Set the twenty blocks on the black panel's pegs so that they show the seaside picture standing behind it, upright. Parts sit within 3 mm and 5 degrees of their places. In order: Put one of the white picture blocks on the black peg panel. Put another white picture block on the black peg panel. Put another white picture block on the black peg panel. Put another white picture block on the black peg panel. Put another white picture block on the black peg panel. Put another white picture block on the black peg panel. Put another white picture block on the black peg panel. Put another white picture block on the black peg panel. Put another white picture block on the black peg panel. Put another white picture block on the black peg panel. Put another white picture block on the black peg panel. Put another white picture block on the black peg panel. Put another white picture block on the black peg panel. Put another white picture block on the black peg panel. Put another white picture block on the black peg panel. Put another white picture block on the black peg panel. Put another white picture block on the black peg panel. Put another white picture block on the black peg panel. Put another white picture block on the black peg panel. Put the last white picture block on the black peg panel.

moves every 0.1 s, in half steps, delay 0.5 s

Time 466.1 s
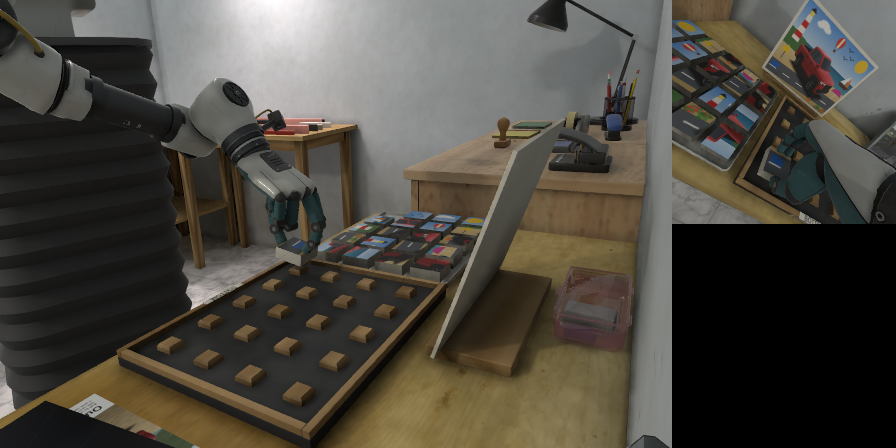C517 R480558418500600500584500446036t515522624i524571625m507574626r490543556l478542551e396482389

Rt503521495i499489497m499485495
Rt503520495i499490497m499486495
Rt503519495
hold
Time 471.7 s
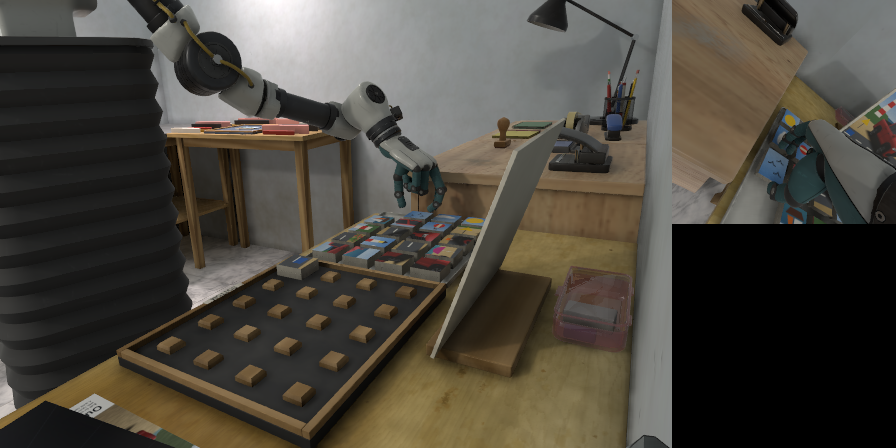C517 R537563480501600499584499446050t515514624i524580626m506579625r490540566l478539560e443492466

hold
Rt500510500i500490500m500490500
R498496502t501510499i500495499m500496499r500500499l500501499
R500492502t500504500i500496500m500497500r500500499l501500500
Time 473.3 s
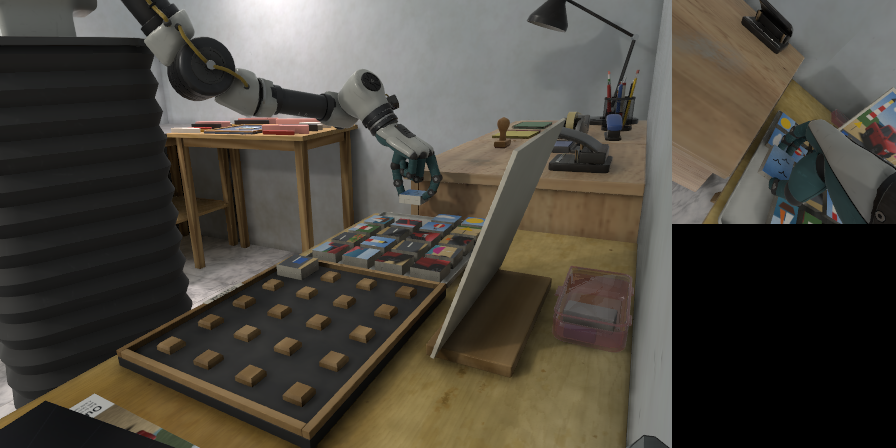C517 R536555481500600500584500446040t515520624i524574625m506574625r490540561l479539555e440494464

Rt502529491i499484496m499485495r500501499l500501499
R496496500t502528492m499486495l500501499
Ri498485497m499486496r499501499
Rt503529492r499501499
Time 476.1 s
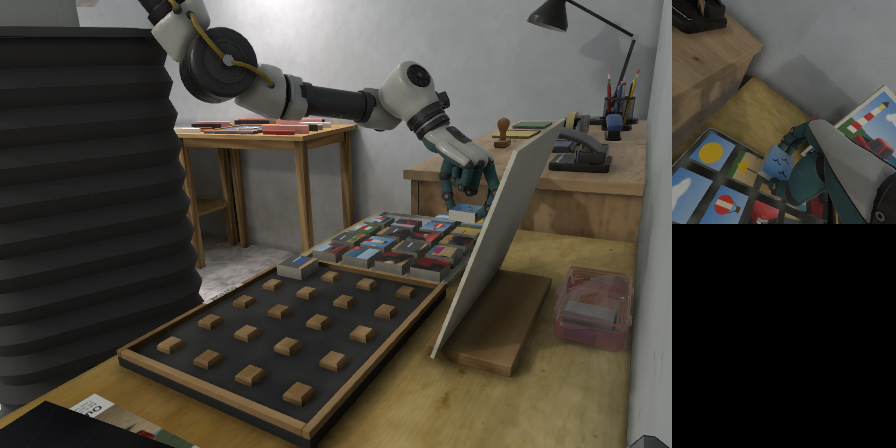C517 R552555442500600500581500441040t515519624i524574625m506574625r490543556l478542551e456494432

R495498489500480500500
R488498479500458500500
R470500462500434500500
R455498457502420500500
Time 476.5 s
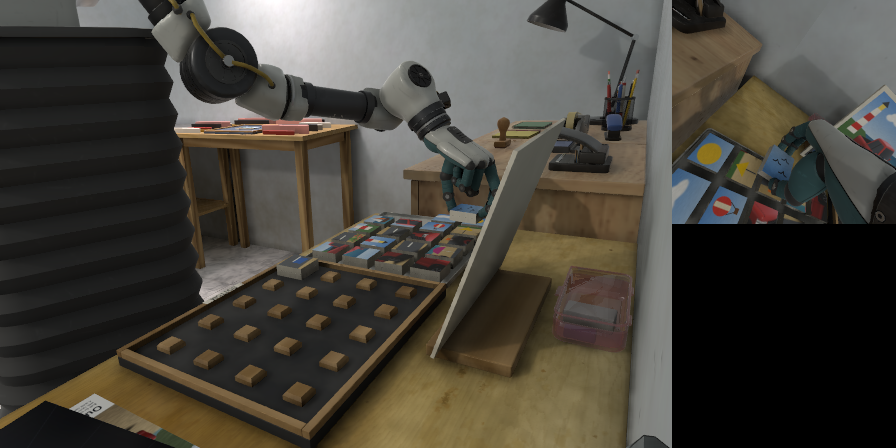C517 R552555442500600500581500441040t515519624i524574625m506574625r490543556l478542551e456494432

R443498451500410498500
R439498449500406498500
R436500446500406500500
R434500446502408500500
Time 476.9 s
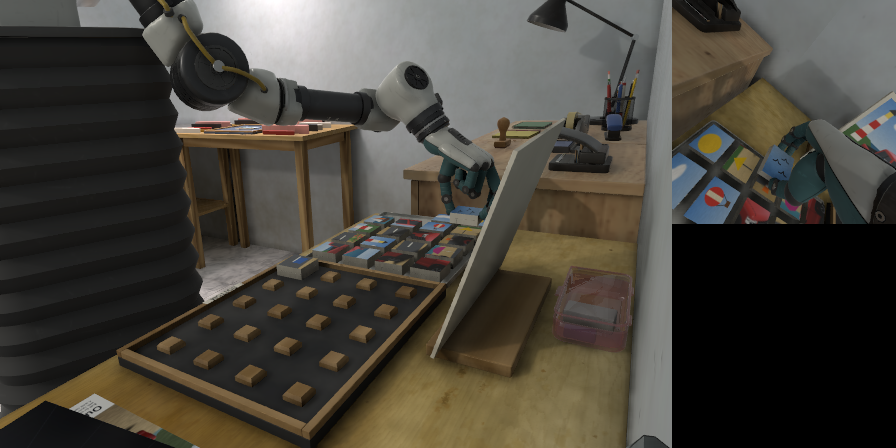C517 R550555438500600500593500463040t515519624i524574625m506574625r490543556l478542551e450498423

R434500444502412500500
R436500442502416500500
R439500439500418502500
R439500435500418502500
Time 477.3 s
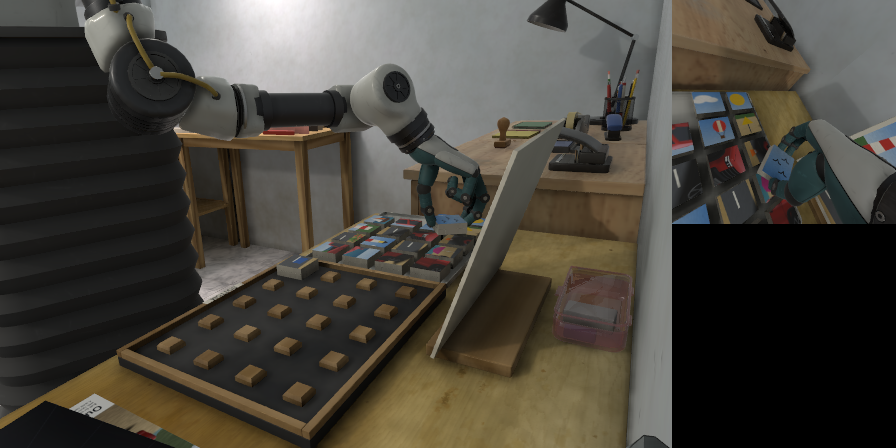C517 R537556427500600499595500531040t515519624i524574625m506574625r490543556l478542551e439499396

R440498431500420502500
R442498427500424502500
R443498421500422502500
R442498413502418502500
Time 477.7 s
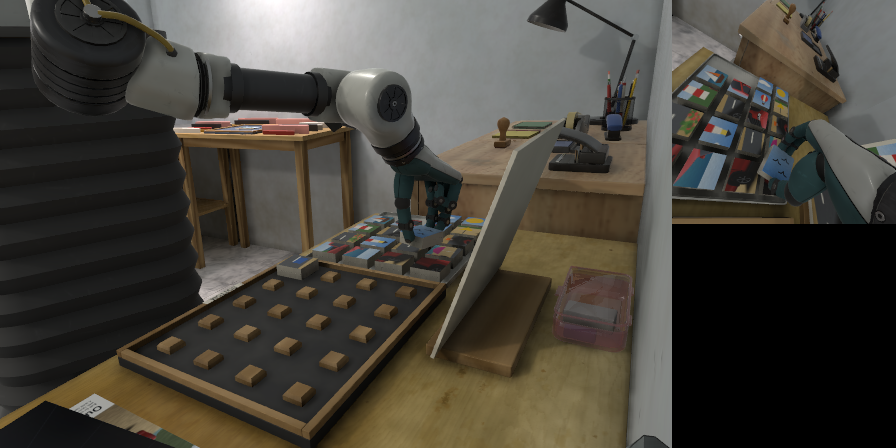C517 R525556416501600500567500574040t515519624i524574625m506574625r490543556l478542551e438487370

R441498401502414502500t502532490i499483496m499484494
R440498390500410502500
R443500381500408502500
R448500377500408502500
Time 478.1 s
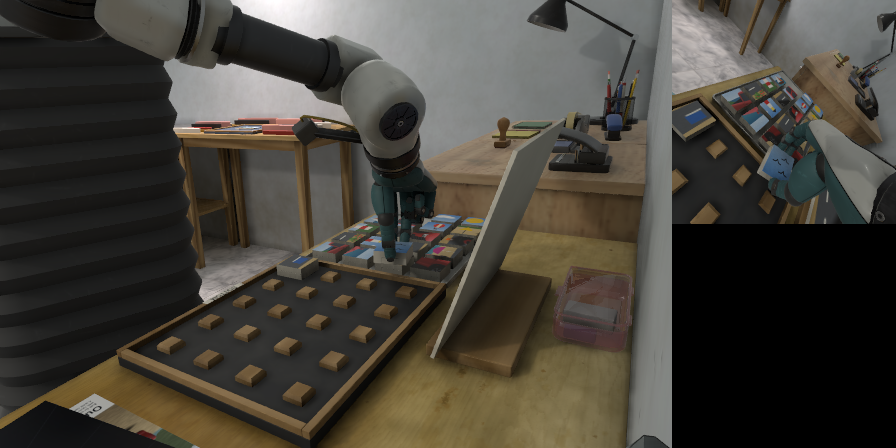C517 R513557402501600499519501598040t515519624i524574625m506574625r490543556l478542551e444471357

R455500382500416502500
R464498395498428502500
R475496419498446502500
R482496444498462504500
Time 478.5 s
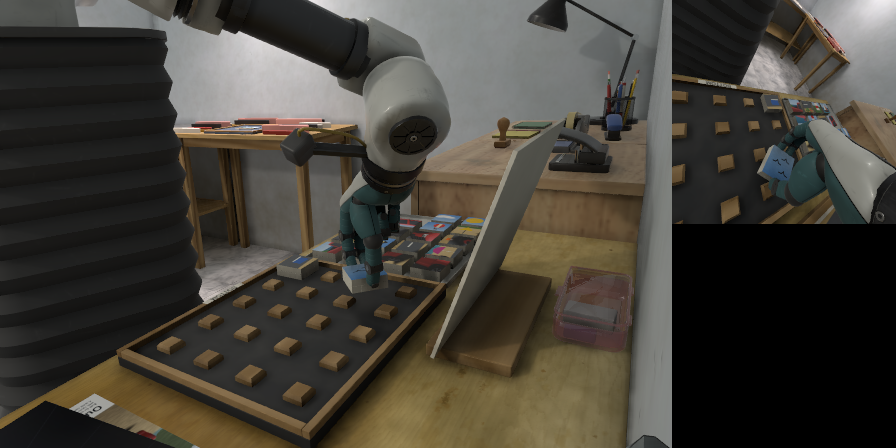C517 R501558378501600501453500588040t515519624i524574625m506574625r490543556l478542551e448466355

R492496469496478502500
hold
hold
hold
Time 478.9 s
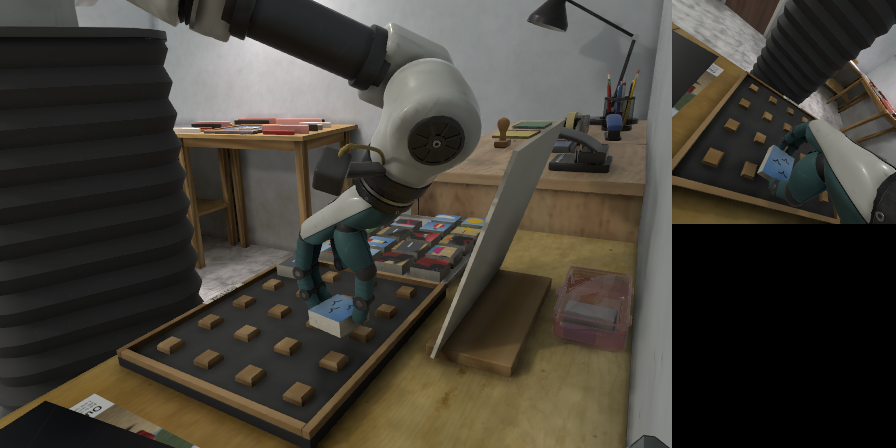C517 R495558361501600502421500561040t515519624i524574625m506574625r490543556l478542551e450467358

R500512500500500502500
R500528500
R500532504
R500522504t502524494i498487498m500488497
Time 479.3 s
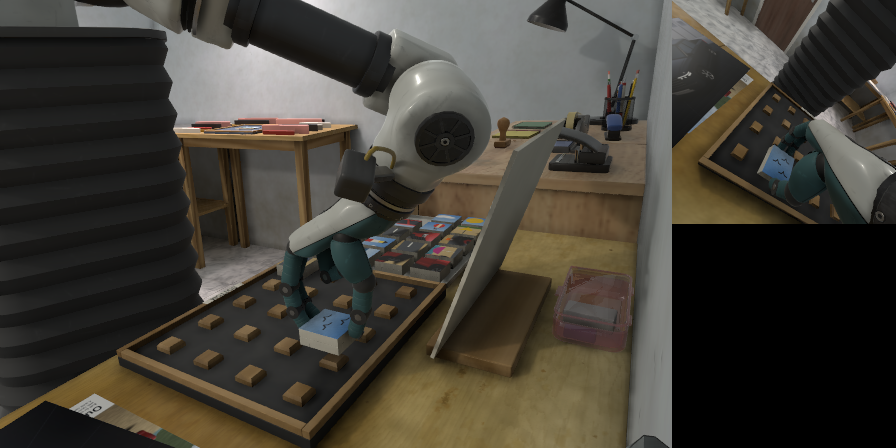C517 R494558357501600500415500553040t515519624i524574625m506574625r490543556l478542551e450468358

R498512502t501508499i499496499m500496499
R496506502t500499500i500501500m500501500
Rt500497500i501503500m500503500
R500494502t500496500i501505500m500505500
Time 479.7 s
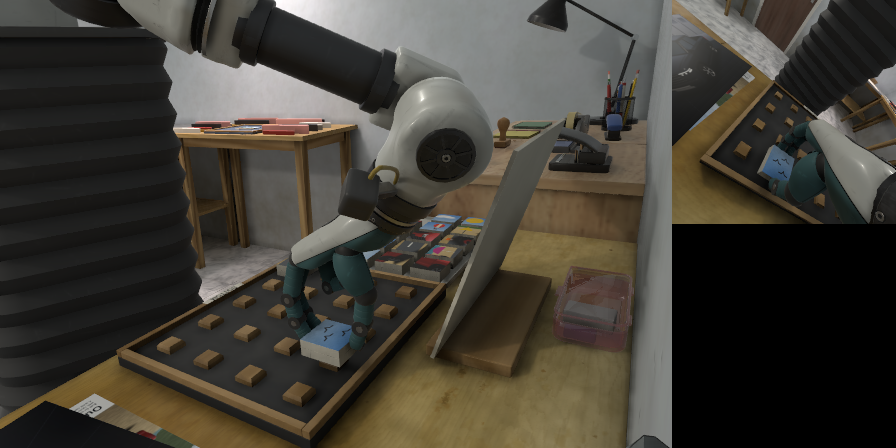C517 R494563356500600501415499553040t515519624i524574625m506574625r490543556l478542551e452474364

R500486502t501494500i500505500m500506500r500498504l500499504
R498478502t501497500i499502500m500503500l500499503
R497468506t501499500m500499500r500498507l501498506
R497462512t500501500m500498500r500499504l500500503
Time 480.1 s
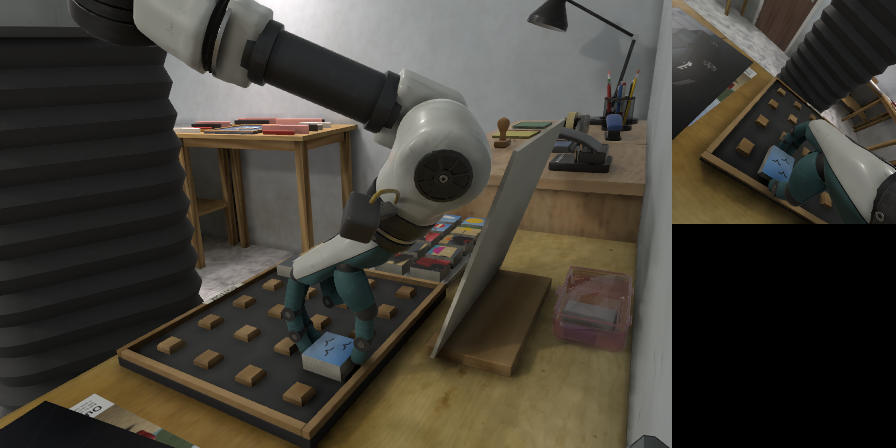C517 R494565356500600500415499553044t514517624i524576626m506576625r490543556l478542551e453476367

R497470530t500501500m500499500r500500504l500500503
R496482552t500501500r500500502l500500502
R497492580r500500502
R497496598r500500502
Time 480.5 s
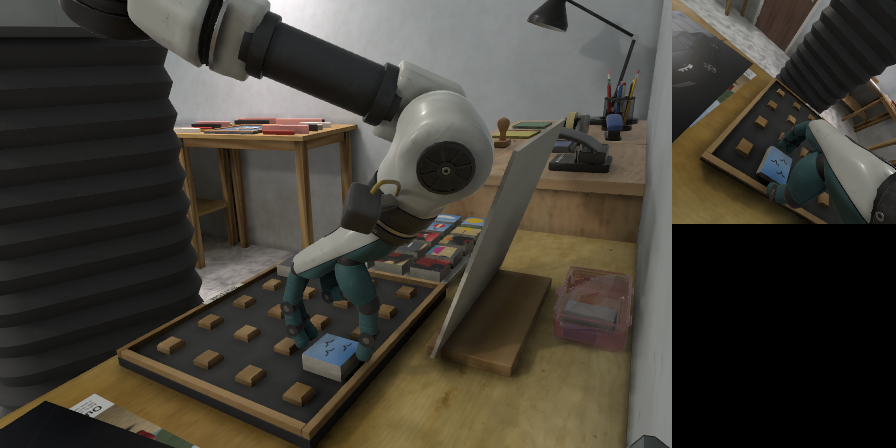C517 R495561357500600500415500553052t515513624i524580626m506580625r490541562l478540556e452473363

R496498608l501500501
R496498608r500499501
R496498606
R498500608l500499501
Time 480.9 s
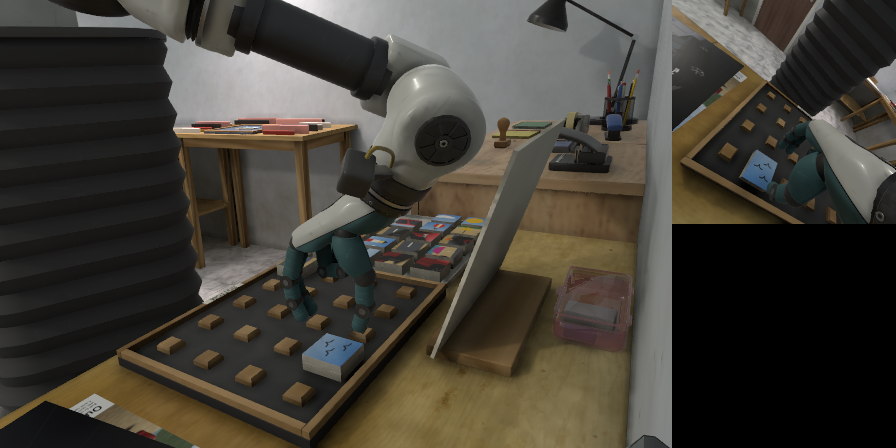C517 R494559365500600500415500553051t515514624i523580626m506579625r490541564l478540558e449470359

R498502608
R498502608
R498502608
R496502608
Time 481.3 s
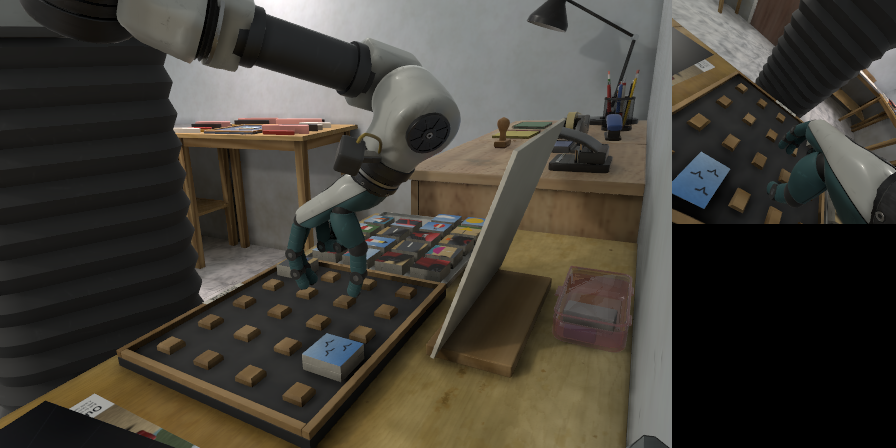C517 R493559389500600500415500553051t515514624i523580626m506579625r490540566l479540559e446477364

R496502606
R496504604
R497504596500502500500
R496506584
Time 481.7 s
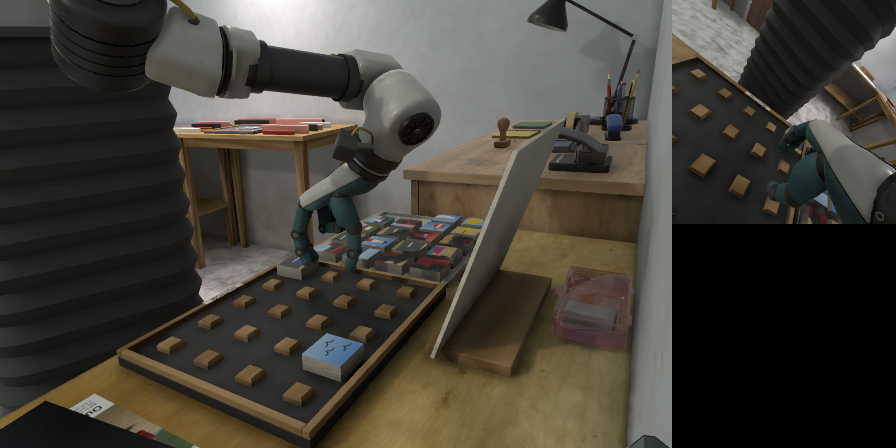C517 R493560411500600500415500553051t515514624i523580626m506579625r490540566l479539560e445488376

R497504562
R497502542
R500500520
hold
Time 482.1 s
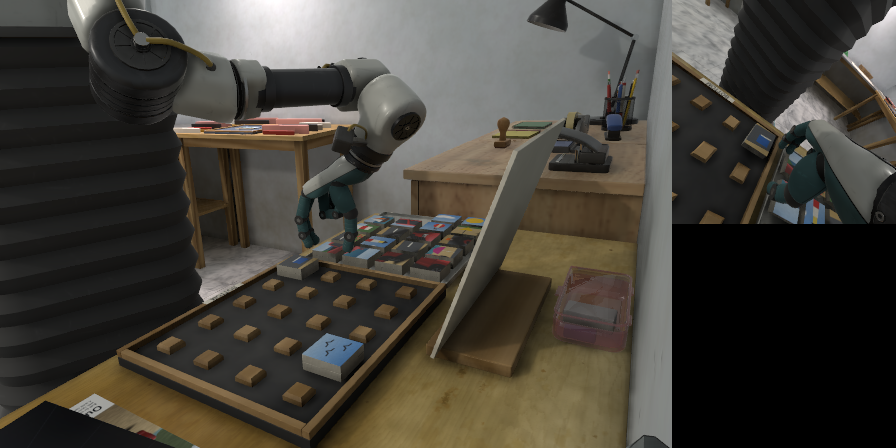C517 R493561428500600500416500554051t515514624i523580626m506579625r490540566l479539560e443497393

hold
hold
hold
R496508502
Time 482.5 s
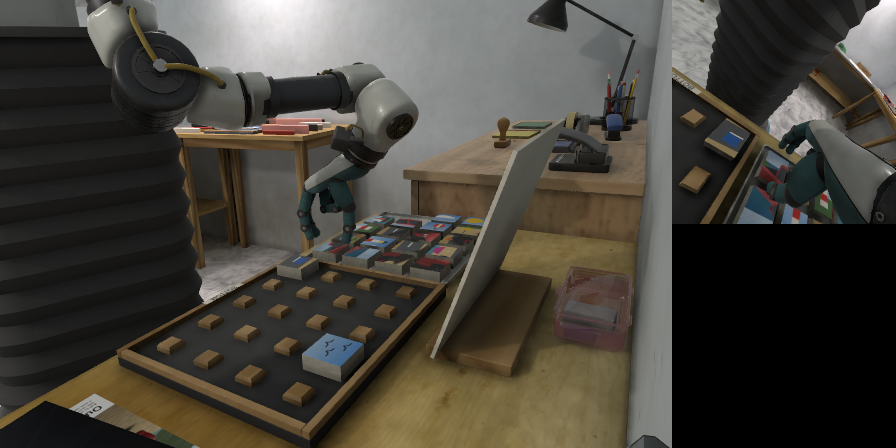C517 R493562438499600500416500554051t515514624i523580626m506579625r490540566l479539560e443499402

R496518502502500502500
R496520504
R496514504
R496510504
R496508504
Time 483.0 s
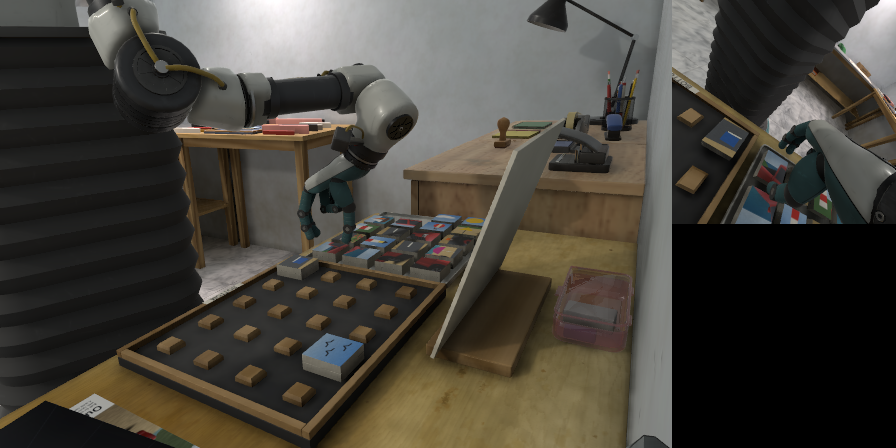C517 R493563438500600500416500554051t515514624i523580626m506579625r490540566l479539560e443499402

R498504502
Rt500506500i500494500m500494500
R500498502t500504500i500498500m500498500
R500496504t501517498i500492499m500493499r500501498l500501498
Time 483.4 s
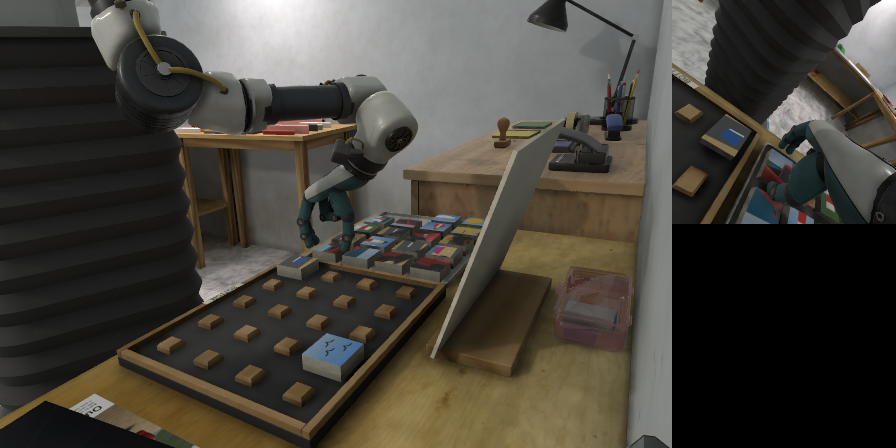C517 R492566438498600501416498554051t515514624i523580626m506579625r490540566l479539560e443500403

R500486504t500499500i500494500m501500500r499500500l501500500
R500476502t500504499i500496499m500497499
R498464500498502498500t501519496i499490498m500490497r500500499l500500499
R496458502498506498500t503536489i498485496m499484495r500500497l500500497
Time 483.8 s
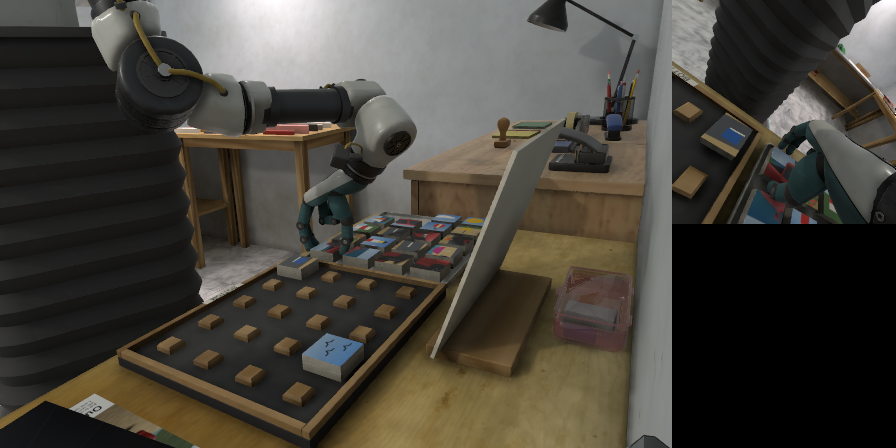C517 R492567438498600501416498554044t515517624i524577626m506576625r490540566l479539560e443500404

R496466502498522498500t504540486i498482495m499482494
R496480502498540498500i498480495m499481494r500500497l501501497
R496488500500560500500r500500497
R496488498500576500500l501501498
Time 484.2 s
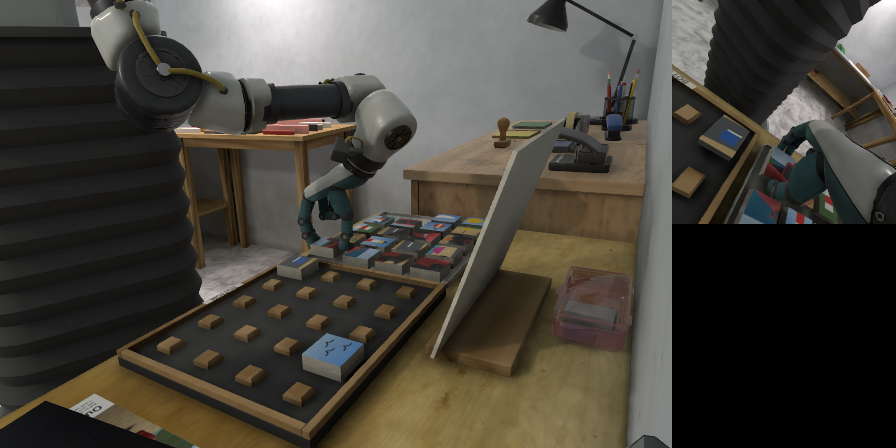C517 R492564438499600501416499554042t515518624i524574625m506575625r490540565l479539559e443500402

R499490494502586500500r500500497l500500498
R501490492502588500500
R506490487500586498500t504536487m500482494r500501497l500500498
R508492481500588498500
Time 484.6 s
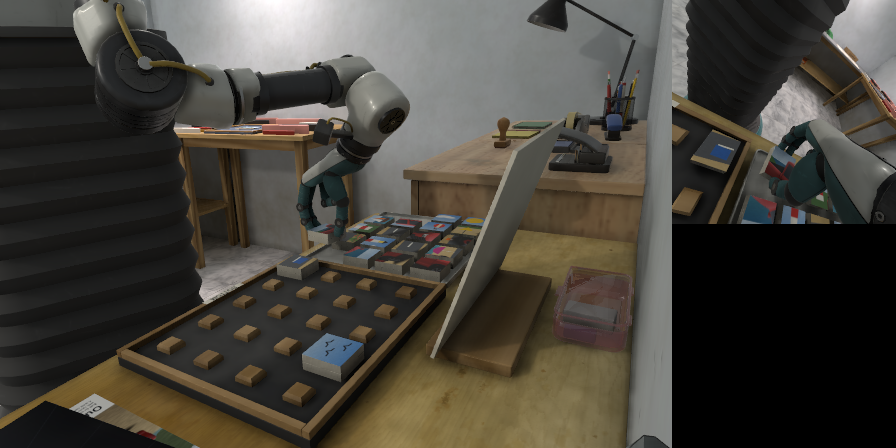C517 R491559439500600499432501573040t515520624i523575625m506575625r490540561l479540555e439498393

R511494475500588498500t503535489i498481496l500501498
R511494471500586500500t503534489i498482496m499483495r500501499
R512494465500586498500l500501499
R511496461500586498500t503533489r500501499
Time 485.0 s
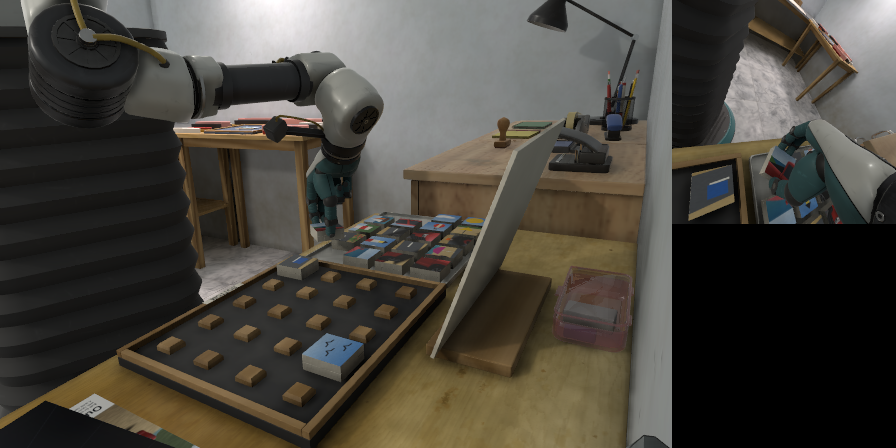C517 R492557436500600499484500599040t515520624i523575625m506575625r490540558l479540553e431493376

R509496457500584498500t503533490i499483496r499501499
R510498451498582500500
R508498447498582500500
R507498442498582498500t503532490m500484495r500501500
